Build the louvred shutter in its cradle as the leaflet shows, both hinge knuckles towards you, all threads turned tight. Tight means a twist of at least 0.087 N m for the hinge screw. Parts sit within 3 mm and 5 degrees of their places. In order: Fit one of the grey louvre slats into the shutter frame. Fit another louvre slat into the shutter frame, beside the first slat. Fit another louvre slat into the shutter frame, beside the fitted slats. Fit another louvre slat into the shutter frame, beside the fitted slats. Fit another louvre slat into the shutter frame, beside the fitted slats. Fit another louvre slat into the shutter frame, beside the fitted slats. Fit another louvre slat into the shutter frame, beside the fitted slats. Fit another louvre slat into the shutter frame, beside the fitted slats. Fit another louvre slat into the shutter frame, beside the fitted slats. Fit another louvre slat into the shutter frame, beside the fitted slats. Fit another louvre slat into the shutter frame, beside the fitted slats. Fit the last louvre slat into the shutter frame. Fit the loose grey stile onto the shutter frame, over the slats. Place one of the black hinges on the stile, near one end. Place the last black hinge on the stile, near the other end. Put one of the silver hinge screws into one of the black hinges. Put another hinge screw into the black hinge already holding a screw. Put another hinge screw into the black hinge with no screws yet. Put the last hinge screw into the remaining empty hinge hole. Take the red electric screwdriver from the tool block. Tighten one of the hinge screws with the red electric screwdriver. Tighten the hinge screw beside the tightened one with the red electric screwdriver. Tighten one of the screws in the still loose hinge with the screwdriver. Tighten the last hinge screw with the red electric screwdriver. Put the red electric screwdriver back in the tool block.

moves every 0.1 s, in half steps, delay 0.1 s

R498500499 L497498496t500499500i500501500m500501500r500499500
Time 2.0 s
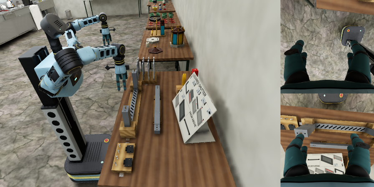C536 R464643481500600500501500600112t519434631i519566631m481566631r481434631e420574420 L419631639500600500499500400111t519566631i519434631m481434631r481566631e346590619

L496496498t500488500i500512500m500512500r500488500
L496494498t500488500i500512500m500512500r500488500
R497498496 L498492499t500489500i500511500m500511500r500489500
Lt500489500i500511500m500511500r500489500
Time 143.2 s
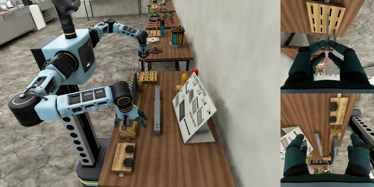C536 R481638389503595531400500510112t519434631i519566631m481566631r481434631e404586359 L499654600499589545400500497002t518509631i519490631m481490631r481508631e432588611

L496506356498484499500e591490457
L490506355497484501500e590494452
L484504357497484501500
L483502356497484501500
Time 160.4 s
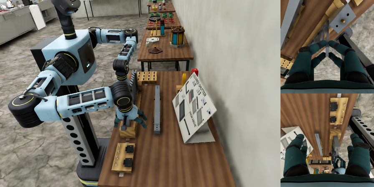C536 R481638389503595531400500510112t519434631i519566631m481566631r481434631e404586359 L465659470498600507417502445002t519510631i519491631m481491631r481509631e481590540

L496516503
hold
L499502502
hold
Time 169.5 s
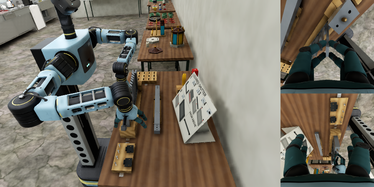C536 R481638389503595531400500510112t519434631i519566631m481566631r481434631e404586359 L465664469497600505417501444002t519510631i519491632m481491630r481510631e481592540

hold
hold
hold
hold
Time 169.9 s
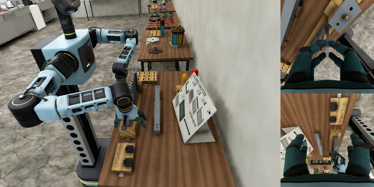C536 R481638389503595531400500510112t519434631i519566631m481566631r481434631e404586359 L464666470498600505417501444002t518510631i519491632m481491631r481510631e481592540

L501502498504500502500
L507504490509500504500
L517508475515500510500
L522506464521500512500
L517504468517500510500
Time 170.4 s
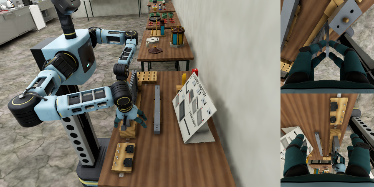C536 R481638389503595531400500510112t519434631i519566631m481566631r481434631e404586359 L466667468494599511417501444002t518510631i519491632m481491631r481510631e480594534

Lt500489495i501518490m501514493r501486493
Li501519490m501515493r501485493
Lt500490496i501516492m501512495r501488495
Li501516492
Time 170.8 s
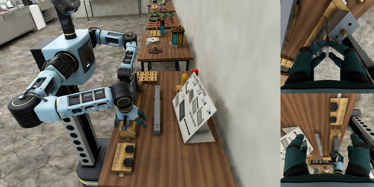C536 R481638389503595531400500510112t519434631i519566631m481566631r481434631e404586359 L468667464490598517417501445002t518510631i519491631m481491630r481509631e479595529

hold
Lm501512494
Rt500512500i500488500m500488500r500512500 L501500498t500495498i500509496m500506497r500494497
L503500495502500501500t500499500i500500499m500499500r500499500
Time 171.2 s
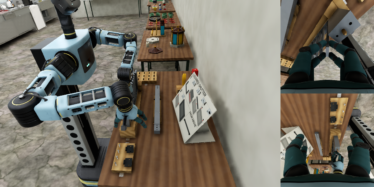C536 R481638389503595531400500510112t519434631i519566631m481566631r481434631e404586359 L468667465491598517417502444002t518510631i519491631m481491631r481510631e479594530

Rt500511500i500489500m500489500r500511500 L504500495504500502500t500502500i500498500m500498500r500502500
Rt500510499i500490499m500490499r500510499 L502500496t500504500i500496500m500496500r500504500
Rt500511500i500490500m500490500r500510500 L501486503t500511500i500489500m500490500r500511500
Rt500511500i500489500m500489500r500511500 L502458505t500523500i500477499m500478500r500522500
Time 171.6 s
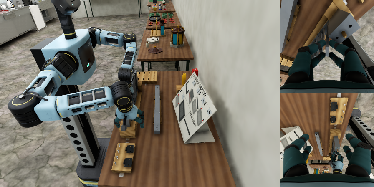C536 R481638389503595531400500510088t519449631i519552632m481552632r481448632e404586359 L469667464490598519417502444007t518511631i519488632m481488631r481512631e478595528

Rt500511500i500489500m500489500r500511500 L512442526497504501500t500527499i500477499m500478500r500522500
Rt500504500i500490500m500490500r500510500 L528446558496512500500t500518499i500484499
Rt500504500i500496500m500496500r500504500 L543464590494520499500t500506500e516466592
Rt500501500 L554484613494526499500
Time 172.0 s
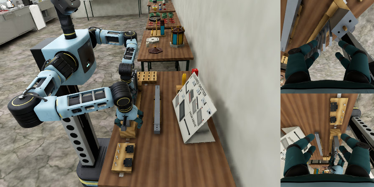C536 R481638389503595531400500510061t519461631i519539631m481539631r481461631e404586359 L472659469490598517415501448057t518538630i519465631m481466631r481534631e481590537

R504504520497500501500t500506499i500494499m500494499r500506499 L559498622492528498500t500498501
R510518543494500499500t500501500i500500499m500500499r500500499 L560504624492528498500
R522534575491500500500t500504499i500493499m500493499r500507499 L560506624492528498500
R530546599487500500500t500499500i500501500m500501500r500499500 L562506625494528499500
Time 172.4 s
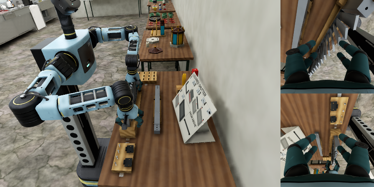C536 R482639391503595530400500510055t519465631i519536631m481536631r481464631e406585359 L481658486494599514408499460057t518537631i519464631m481464631r481536631e481588554

R535554617486500502500 L562506625494530499500e467490611
R539556623484500501500 L563506623492530498500
R539556626485500499500e627462546 L561506623492530498500
R539556626485500499500e634468562 L561506623493528497500
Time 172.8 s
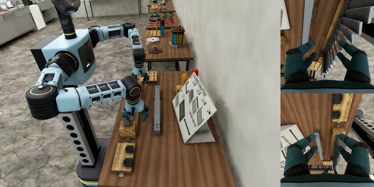C536 R488648409501598522400499509056t519464631i519536631m481536631r481464631e421580362 L492659507496599509403498477056t518536631i519463631m481464631r481536631e475586574

R538556625487500500500e631476574 L561508623493528497500
R538558625487500500500 L562512621493528497500
R539560623485500499500 L563524617492528498500
R541564622485500499500 L562540610492530498500
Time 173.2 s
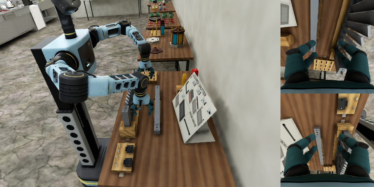C536 R495658429500599513400499509056t519464631i519536631m481536631r481464631e443575373 L503661528499600504400499493056t518536631i519463631m481464631r481536631e465586589

R543574614485500499500 L562562597495524497500
R544584603485500499500 L557584581496516498500
R545598586487500498500 L552602558e517534479
R546608571 L543616534
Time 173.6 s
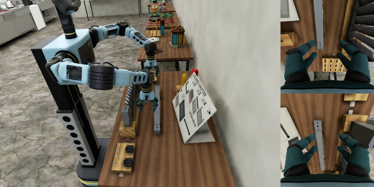C536 R503671449499600503400499509056t519464631i519536631m481536631r481464631e462580393 L514670545499600500400499508056t518536631i519463631m481464631r481536631e461590594

R545618550 L539624516
R544624532 L531628504
R539618516 L526620497
R533602505 L520602492
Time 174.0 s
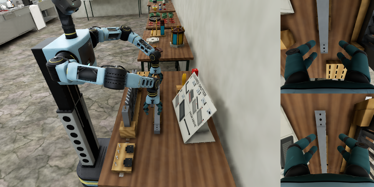C536 R512693460499600500400499509056t519464631i519536631m481536631r481464631e469598413 L522694551499600500400499509056t518536631i519463631m481464631r481536631e467602585

R522572500 L512572493
R511540496 L503538493
L499514493
hold
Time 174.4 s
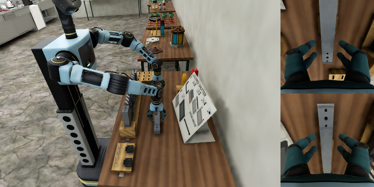C536 R516705460499600500400499509056t519464631i519536631m481536631r481464631e468606419 L525705550499600500400499509056t518536631i519463631m481464631r481536631e468607580

hold
L499498497
hold
hold
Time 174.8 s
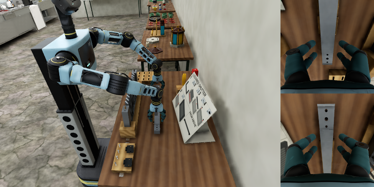C536 R516705460500600500400500509056t519464631i519536631m481536631r481464631e468606419 L525706550500600500400500509056t518536631i519463631m481464631r481536631e468608579

hold
L497496496
L498496495
hold
hold
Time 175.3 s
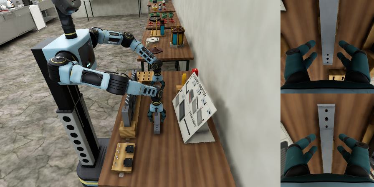C536 R516705460500600500400500509056t519464631i519536631m481536631r481464631e468606419 L525706550500600500400500509056t518536631i519463631m481464631r481536631e468608579

hold
R497512496t500505500i500495500m500495500r500505500 L496512498t500495500i500505500m500505500r500495500
R497526496 L496526498
R497538496t500505500i500495500m500495500r500505500 L497536496t500495500i500505500m500505500r500495500e506520474
R498538499t500505500i500495500m500495500r500505500 L497538496t500495500i500505500m500505500r500495500e507520472
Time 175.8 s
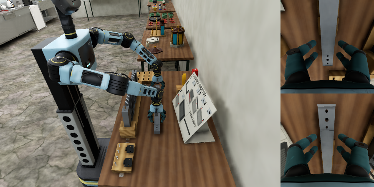C536 R516707460500600500400500509050t519467631i519534631m481534631r481466631e467607419 L525707549500600500400500509050t518533631i519466631m481467631r481533631e468609578

R498530499t500505500i500495500m500495500r500505500 L496530498t500494500i500505500m500505500r500495500
R498520499t500505500i500495500m500495500r500505500 L498520499t500494500i500505500m500505500r500495500
R496510498t500505500i500495500m500495500r500505500 L498508499t500497500i500505500m500505500r500494500
R496504498t500505500i500495500m500495500r500505500 Lt500500499i500505500m500505500r500494500
